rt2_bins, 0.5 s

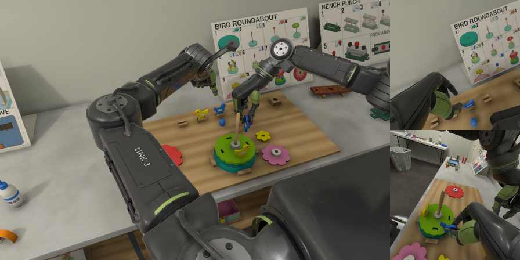R 500 -61 109, -34 9 -94, 26 97 0, 0, tips 15 38 124, 16 54 125, 7 45 63, -10 43 56, -22 42 51. L 645 -10 141, 0 -36 -93, -100 0 0, 10, tips 15 -29 124, 15 -64 126, 6 -43 74, -10 -40 66, -21 -39 59. Base. Camera -38 265 641, 70 -21 -68, -32 -95 -4

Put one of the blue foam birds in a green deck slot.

0 102 140 133 128 128 188 255 128 128 128 128 128 128 128 128 128 128 128 128 128 128 128 128 128 128 128 128 128 229 128 128 128 128 128 128 128 128 128 128 128 128 128 128 128 128 128 128
